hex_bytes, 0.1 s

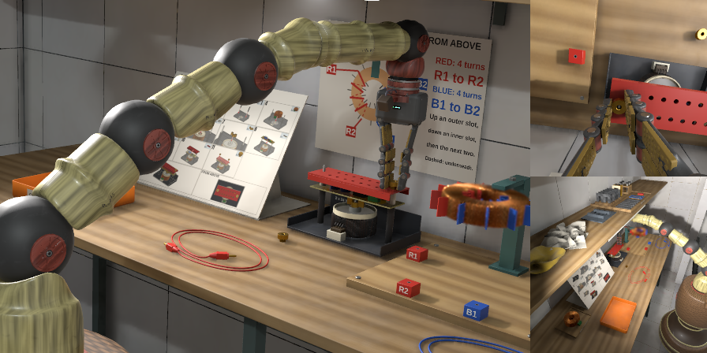R 287 440 1723, 0 100 0, -87 0 50, 19. Base. Camera 585, 1 25 97, 100 -6 0

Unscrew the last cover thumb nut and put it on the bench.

8008008008067F6555ECF800800800
